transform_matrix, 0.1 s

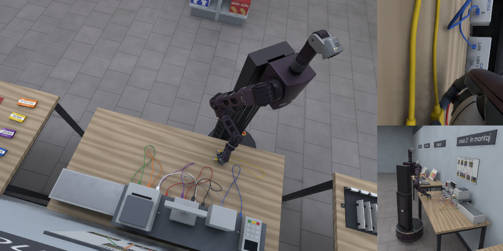R 160 -347 804, -24 -68 -70, 94 -33 0, 8, tips 15 24 91, 15 51 92, 6 37 53, -8 35 48, -18 35 43. Base. Camera 426 -771 2210, -36 23 -90, 43 90 6
matrix: 0.228 0.944 -0.239 0.160 0.658 -0.330 -0.677 -0.347 -0.718 -0.003 -0.696 0.804; gripper: 0.008; thumb: 0.015 0.024 0.091; index: 0.015 0.051 0.092; middle: 0.006 0.037 0.053; ring: -0.008 0.035 0.048; little: -0.018 0.035 0.043
base: 0.000 0.000 0.000

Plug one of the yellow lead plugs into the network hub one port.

matrix: 0.229 0.944 -0.239 0.160 0.659 -0.331 -0.676 -0.347 -0.717 -0.003 -0.697 0.804; gripper: 0.003; thumb: 0.015 0.029 0.091; index: 0.015 0.046 0.092; middle: 0.006 0.036 0.062; ring: -0.008 0.034 0.056; little: -0.017 0.033 0.050
